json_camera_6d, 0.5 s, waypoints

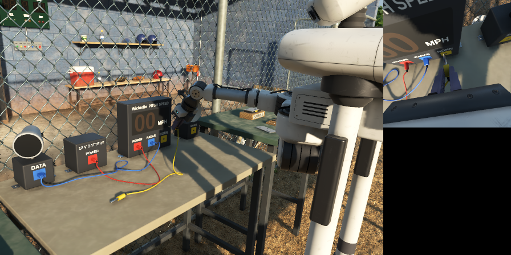R -73 -6 1359, -45 66 60, 67 -19 72, 12. Base. Camera 500, 4 -96 -28
{"arm": {"position": [-0.073, -0.006, 1.359], "rotation": [-0.586, -0.726, 0.359, 0.671, -0.187, 0.718], "gripper": 0.012}, "base": [0.000, 0.000, 0.000]}

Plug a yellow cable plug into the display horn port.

{"arm": {"position": [-0.086, 0.056, 1.389], "rotation": [-0.580, -0.730, 0.361, 0.670, -0.176, 0.721], "gripper": 0.000}, "base": [0.000, 0.000, 0.000]}
